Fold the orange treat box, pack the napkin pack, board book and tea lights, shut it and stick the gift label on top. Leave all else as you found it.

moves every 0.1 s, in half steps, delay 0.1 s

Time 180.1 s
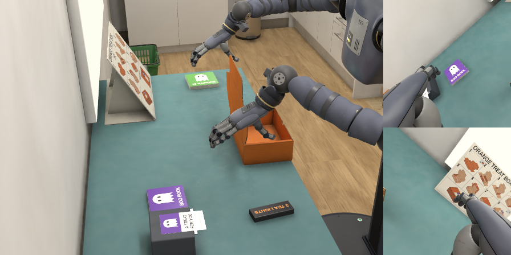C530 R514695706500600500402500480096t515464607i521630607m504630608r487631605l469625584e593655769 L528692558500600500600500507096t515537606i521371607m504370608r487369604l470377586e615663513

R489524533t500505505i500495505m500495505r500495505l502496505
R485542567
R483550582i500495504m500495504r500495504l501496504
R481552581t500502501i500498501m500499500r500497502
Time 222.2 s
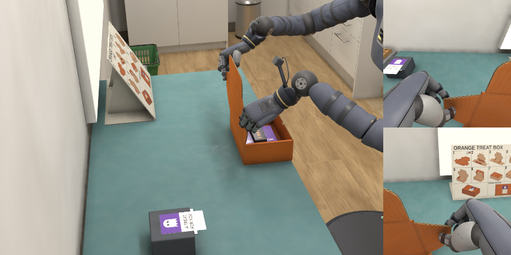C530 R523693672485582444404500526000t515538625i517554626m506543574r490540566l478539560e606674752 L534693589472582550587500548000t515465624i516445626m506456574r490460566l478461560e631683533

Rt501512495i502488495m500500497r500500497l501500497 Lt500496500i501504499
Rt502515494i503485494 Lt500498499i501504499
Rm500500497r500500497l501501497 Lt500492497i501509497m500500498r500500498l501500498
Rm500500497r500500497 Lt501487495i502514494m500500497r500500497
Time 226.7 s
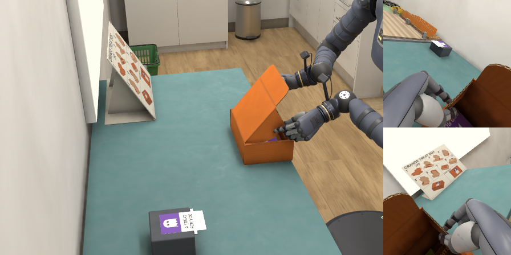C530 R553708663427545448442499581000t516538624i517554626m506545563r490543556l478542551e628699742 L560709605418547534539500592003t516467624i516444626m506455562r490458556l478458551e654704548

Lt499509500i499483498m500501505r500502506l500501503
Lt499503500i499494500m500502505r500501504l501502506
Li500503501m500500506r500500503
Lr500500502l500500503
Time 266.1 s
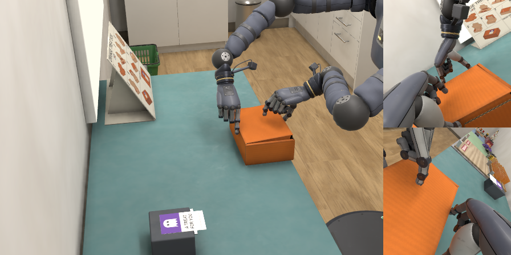C530 R526721638500600500516500401069t515488623i515601625m506543574r490540566l478539560e573639707 L561711635461592508592537515041t515492624i515417626m506456575r490460566l478461559e599668554

Rt500499500i500507498 L498482501t500496500
Ri500506498 Lt500499500
Ri500504499
L500500500
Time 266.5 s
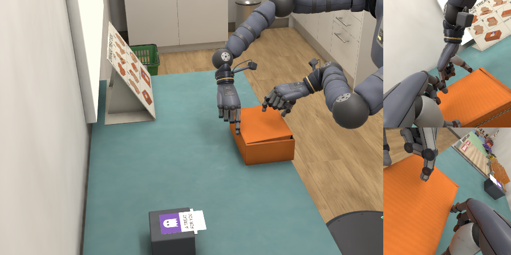C530 R526721637500600500516500401074t515487623i515608623m506543574r490540566l478539560e573639707 L561708635461592508592537515037t515489624i515417626m506456575r490460566l478461559e599666554

Rt500501500i500501500 L502500499
R502496499i500501500 L511510501e499500502
R502494499i500499500 L520522502
L513526502
L502528499
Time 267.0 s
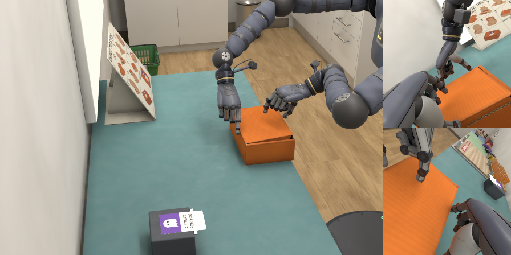C530 R527720637500600500516500401072t514488623i515607623m506543574r490540566l478539560e573639707 L563710635461592508592537515037t515489624i515417626m506456575r490460566l478461559e599667555

L491518499
L484508496
Ri501504499 L482500497
L484498496
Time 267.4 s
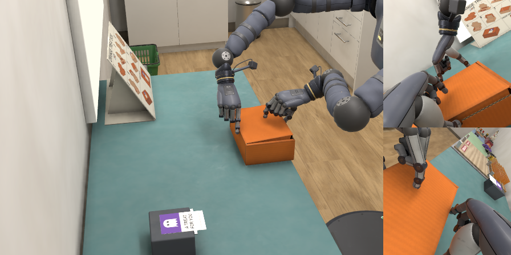C530 R527720637500600500516500401070t514488623i515603624m506543574r490540566l478539560e573638707 L561714635461592508592537515039t515491624i515417626m506456575r490460566l478461559e600669554

L489492497
Rt502499500i502503499 L493486498t500494501
Ri502503499 L493478498t500492501e492484500
Rt503499500 L493476498t500490501
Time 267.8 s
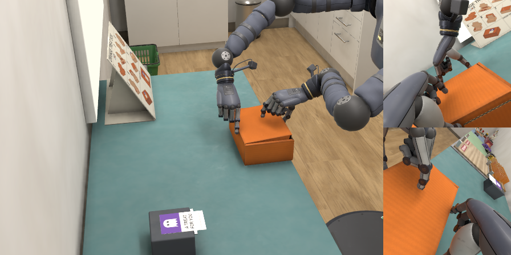C530 R526720638500600500515500401071t514489623i514605624m506543574r490540566l478539560e573638707 L560713635462592508592537515044t515495624i515417626m506456575r490460566l478461559e600668554

L496484499t500489500
Lt500488500
Ri502504499 Lt500487499
Rt503499499 Lt500487499
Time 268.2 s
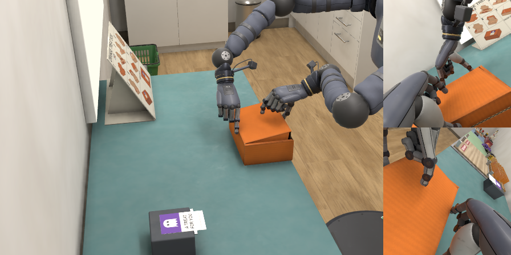C530 R526720638500600500515500401071t514488623i514605624m506543574r490540566l478539560e573639707 L559710635462592508592537515043t515494625i515417626m506456575r490460566l478461559e598666554

Ri503504499 Lt501487499
Rt504498499 Lt501487499
Rt504498499 Lt501487499
Rt503500500
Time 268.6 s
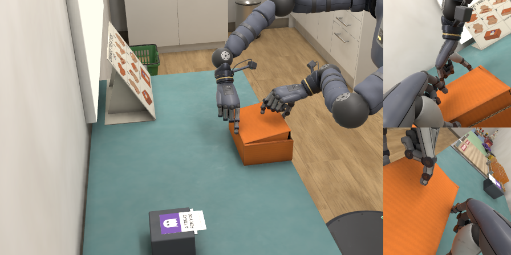C530 R526720638499600500515500401071t514489622i514606623m506543574r490540566l478539560e573639707 L559710635462592508592537514040t514491624i515417626m506456575r490460566l478461559e598666554

Rt503501500i504502499 Lt501487500
Rt506502501
Rt502502501i504502500
Rt507501500
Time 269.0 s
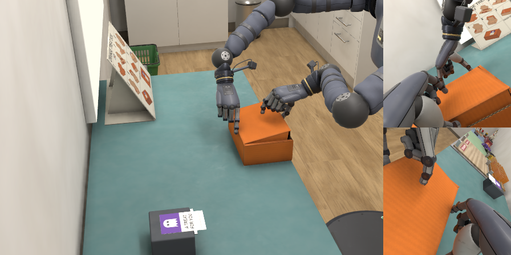C530 R526720638499600500515500401069t514490623i514606623m506543574r490540566l478539560e573639707 L559710635462592508592537514039t514490624i515417626m506456575r490460566l478461559e598666554

Rt501501500i504502500 Lt502487499
Rt504501500
Rt500501500i504500500 L493490498
Rt506501500 L489478497t502487499
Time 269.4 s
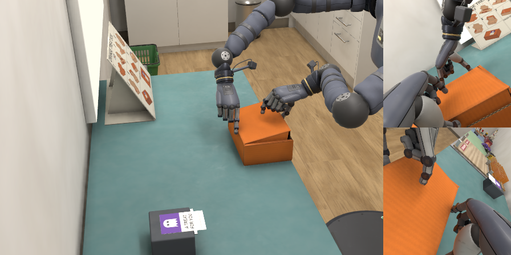C530 R526720638499600500515500401069t513491623i515607623m506543574r490540566l478539560e573639707 L559710635462592508592536514038t515490624i515417626m506456575r490460566l478461559e598666554

Rt502501500i505500500 L486468496
Rt506500501i505500501 L484464496
Rt505500500 L484466496
Rt502501500 L484470496
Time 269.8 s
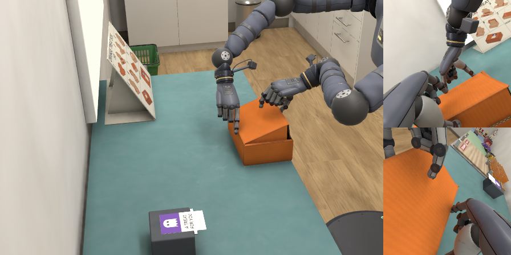C530 R526720638499600500515500401069t512491623i515607623m506543574r490540566l478539560e573639707 L558703634462592509592536514038t515489624i515417626m506456575r490460566l478461559e598663553

Rt506501500 L484470496e491476499
Rt504501500i505499501 L484468496
Rt506501501 L485468498
L484468496
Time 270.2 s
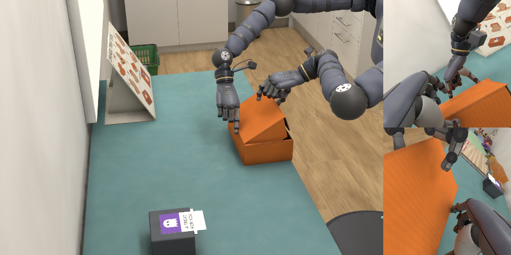C530 R526720638499600500515500401069t513491622i515607623m506543574r490540566l478539560e573639707 L555696634462592509592537514035t516487624i515417626m506456575r490460566l478461559e596659552

Ri504499501 L482468497t500491500
Rt503501500 L482470497t500493500
Rt505501500 L487472498t500495500
Rt504501500 L495474497t500496500
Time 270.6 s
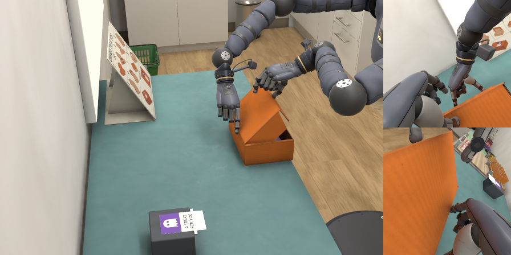C530 R526720638499600500515500401069t514491623i516606624m506543574r490540566l478539560e573639707 L553689634462592508592537515032t515484624i515417626m506456575r490460566l478461559e595655552

Rt501501500i502499500 L499480498t500498500
Rt503501500 Lt500499500
Rt502501500i501499500 Lt500501500
L498500501
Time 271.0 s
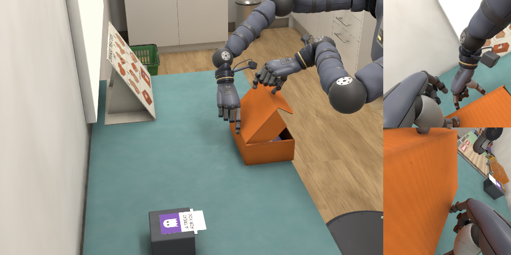C530 R526720637500600500515500401068t516491622i517605624m506543574r490540566l478539560e573639707 L552686633462592508592537515033t515484624i515417626m506456575r490460566l478461559e595654552

Rt500501501 Lt500502500
Rt498501501i500501500 Lt500502500
Rt503501500i500499500 Lt500502500
Rt502499500i500497500 Lt500502500
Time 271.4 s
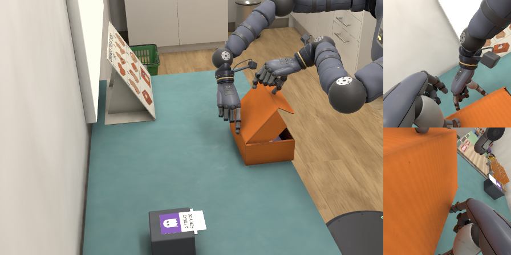C530 R526720637500600500515500401068t515491623i516605624m506543574r490540566l478539560e573639707 L552686634461592508592537515036t515487624i515417626m506456575r490460566l478461559e595654552

Rt501497500i500497501
Rt500497500i500497501
Rt500497500i500496502
Rt503497499i500495501
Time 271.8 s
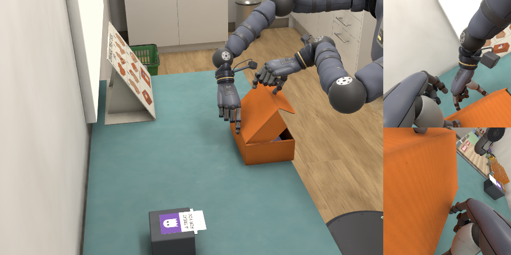C530 R527720637500600500516500401068t516489623i516602624m506543574r490540566l478539560e573639707 L552686633461592508592537515037t515489624i515417626m506456575r490460566l478461559e595654552

Rt502498499i500494502 Lt500501500
Rt501498499
Rt502498499
Rt503499499i501499500
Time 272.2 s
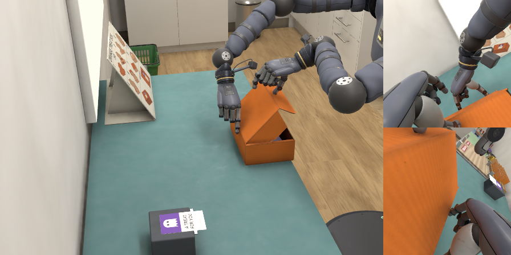C530 R527720637500600500516500401068t516487622i515597626m506543574r490540566l478539560e573639707 L552686634461592508592537515039t515490624i515417626m506456575r490460566l478461559e595654552

Ri501500499 Lt500499500
Rt503500499i501502499
Rt500502500i500503499
Rt501503501
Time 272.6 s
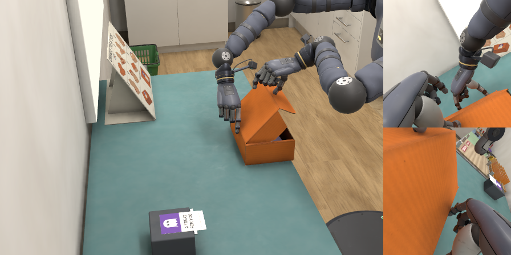C530 R526720637500600500516500401068t518487621i516597626m506543574r490540566l478539560e573639707 L552686634461592508592537515039t515490624i515417626m506456575r490460566l478461559e595654552

Rt499504501i500501500
Rt501503501 Lt500498500
Rt500503501i500499501
Rt502501500i500499500
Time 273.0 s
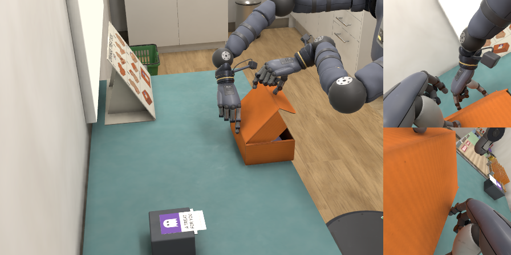C530 R527720637500600500516500401065t517491623i515598626m506543574r490540566l478539560e573639707 L552686634461592508592537515039t515490624i515417626m506456575r490460566l478461559e595654552

hold
hold
Lt500497500
Rt501501501
hold
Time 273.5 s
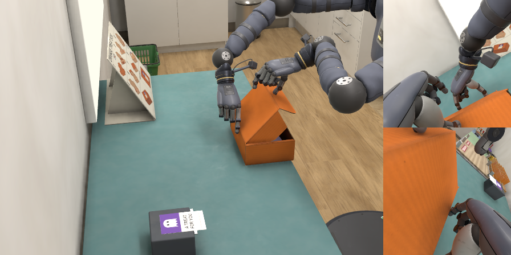C530 R527720637500600500516500401064t517491622i515597625m506543574r490540566l478539560e573639707 L552686634461592508592537515039t515490624i515417626m506456575r490460566l478461559e595654552

Ri501499500
Rt504500500
Rt502500499
Ri500499501
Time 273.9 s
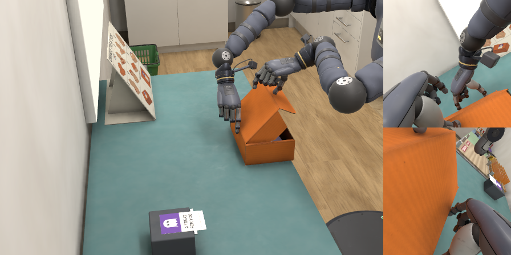C530 R527720637500600500516500401063t518492623i516597625m506543574r490540566l478539560e573638707 L552686634461592508592537515038t515490624i515417626m506456575r490460566l478461559e595654552

Rt502500500i500498501 Lt501497500
hold
Rt503500500
Rt501500500
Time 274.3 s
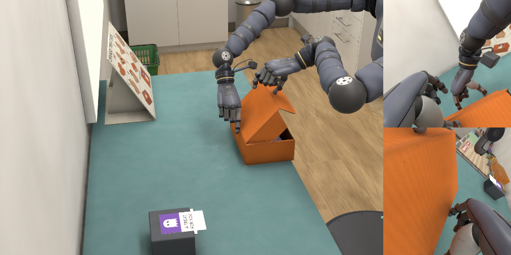C530 R527720637500600500516500401063t517492623i515596626m506543574r490540566l478539560e573639707 L552686634461592508592537515038t515489624i515417626m506456575r490460566l478461559e595654552

hold
Rt502500500
Rt501501500
Ri501500500 Lt501497500
Ri500501500
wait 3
Rt502500500
Ri501501499
hold
Lt501498501
hold
Ri500501500 L500502500
Ri500500501
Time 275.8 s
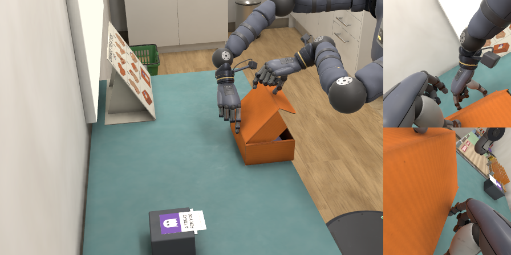C530 R527720637500600500516500401063t517492623i516597625m506543574r490540566l478539560e573639707 L552686634462592508592537515037t516489625i515417626m506456575r490460566l478461559e595654552

Ri500499501
Lt501499499
Ri500498500 Lt502499499
Ri500499500
hold
Lt501499500
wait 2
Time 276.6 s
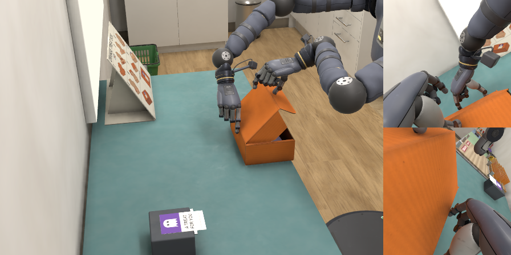C530 R527720637500600500516500401063t517492623i515597626m506543574r490540566l478539560e573639707 L552686633461592508592537515038t516489624i515417626m506456575r490460566l478461559e595654552

Ri500501500
Lt500499500
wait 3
R493486498 L509488501e495488506
R485468500t499509503i500495501 L521480502499502504500t499495500i500504500
R482444518t497519503i500489500 L547484504494508523500t499489500i500512500
R486432542500502500500t497516501i500491499 L573494505489514541500t499498500i500505500
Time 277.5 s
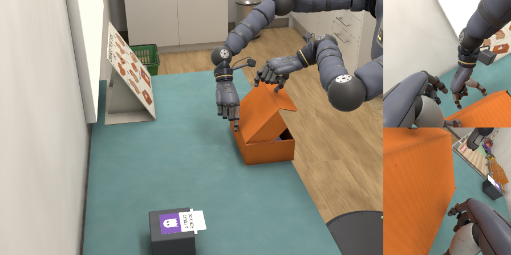C530 R525717637500600500516500401061t518494623i515596626m506543574r490540566l478539560e573637707 L554684634460591508591538514036t516487624i515418626m506456575r490460566l478461559e594652552

R492436563500512494500i500494499 L581504507488516550500t500495499i501505499m500500499r500500499e497518518
R499454580498522488500t500497499i500501499 L575514506490516551500t500499500i500504500r500499500
R505470591499528484500t500506500i500492500m500500499r500501498l501500499 L560526505495514552500t500497500e513554515
R508476594499530482500t500501500i500499500m500501500r500501500l501500500 L549536502497512553500t500497500e532582503
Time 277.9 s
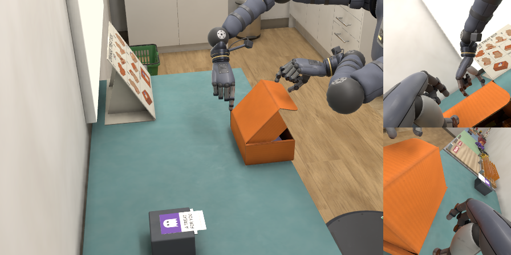C530 R523704650504600500507499400041t515509624i515586626m506543574r490540566l478539560e575628718 L569684634432573508573568501024t515481624i515427625m506456574r490460566l478461559e594656555

R511478591501530481500t500507500i500494500m500500499r500500499l500500499 L544542499498510555500i500504499e544586493
R518482587499532484500t500499500i500501500m500500501r500500501l500500501 L537544497500510554500t500492499i501509498m500500499r500500498l501500499e549578489
R535492573494534487500 L522546497502510549500t499500500i500502499m500500501r500501500l501500500e550566487
R553504559486536490500r500500501 L508546500504508541500t500495499i500505499m500500499r500500499l500500499e548556487
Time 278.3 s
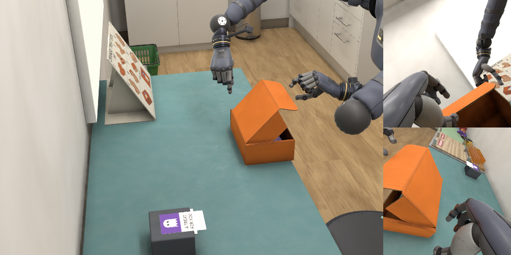C530 R526699670517599496483499401035t515513625i515581626m506543573r490540565l479539559e581623735 L578691635410541514541591495018t515477624i516432625m506456573r490459566l479461559e602673555

R572514545479538494500 L500534500505504530500t500502501i499495501m500500501r500500501l500500501e538540493
R587522532475538495500 L498520501503502518500t500502501e522524497
R595524523474538497500 L500508500500502508500
R595528517474538497500
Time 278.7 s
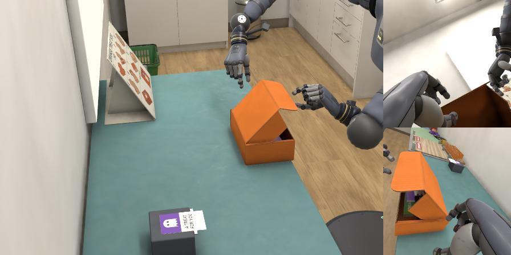C530 R541701680518596477456487411038t515510625i515583626m506543574r490540566l479539560e596624757 L579698635403518518518598497018t515476624i515430625m506457574r490460566l479461559e610683553

R589532502475536499500
R576536487475532501500
R556536477480524504500
R537536472485516505500
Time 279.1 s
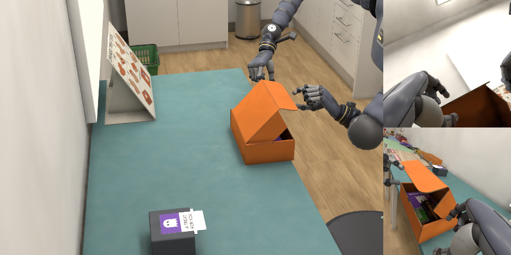C530 R560708679509589455434472431038t515510625i515583626m506543574r490540566l479539560e614633772 L579698635403517519517598496020t515477624i515429625m506457574r490460566l479461559e611683553

R527530471489510503500
R520524477492508502500
R512514486495506504500
R506506494 L500500500
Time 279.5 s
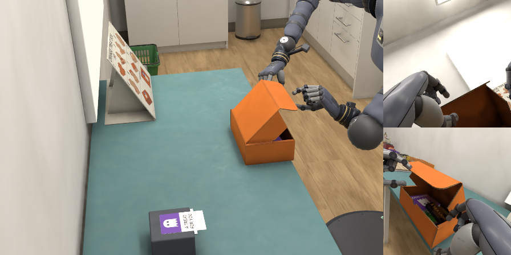C530 R566714674502585447428464440038t515510625i515583626m506543574r490540566l479539560e620646773 L579698635403518519517598496020t515477625i515429625m506457574r490460566l479461559e611683553

hold
hold
L504498472502510501500t500496500i500502500e522492456
L508496443503520503500t500494500i500504500e547478413
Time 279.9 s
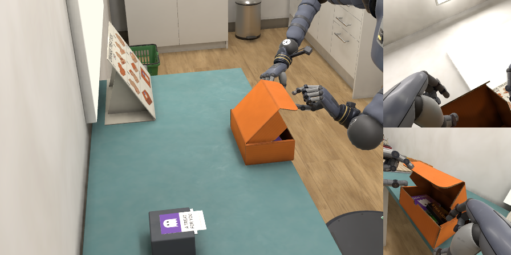C530 R567715673500584446428463441038t515510625i515583626m506543574r490540566l479539560e621648774 L579698635403518519517598496020t515477625i515429625m506457574r490460566l479461559e611683553

L511496432501524504500i500505500e560468402
L509496434501524504500i500505500e559464411
L500496444501522504500t500496499i500503499e540458431
L485492458501518502500t500499500i500502500
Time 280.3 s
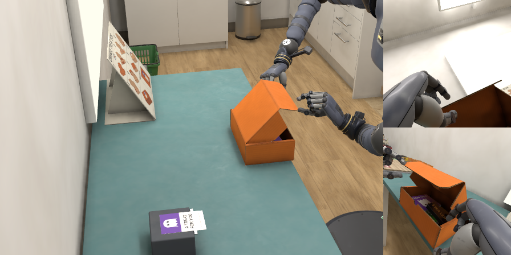C530 R567715672500584446428463441038t515510625i515583626m506543574r490540566l479539560e621649774 L581697622407515534514599495012t515472625i515434625m506457574r490460566l479461559e622677534

L470490476500512500500t500497499i500503499
L463490488500508500500t501493498i501507498m500500497r500500497l500500498
L469492495t500501500i500500501m500500501r499500500l500500501
R499502498 L481496499t500500501i500500501m500500501l500500501
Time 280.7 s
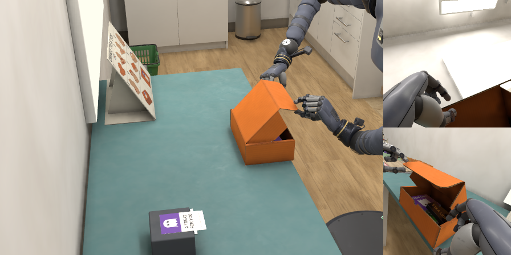C530 R567715673500584446428463441038t515510625i515583626m506543574r490540566l479539560e621648774 L575695616411514544513599494005t515467623i516438624m506457573r490460565l479461559e624669527

R500514492499502498500 L492498500t500500501i500501501
R500524487498504499500 Lt500497500i500505500
R501524489 Lt500496500
R501518496 Li500505500
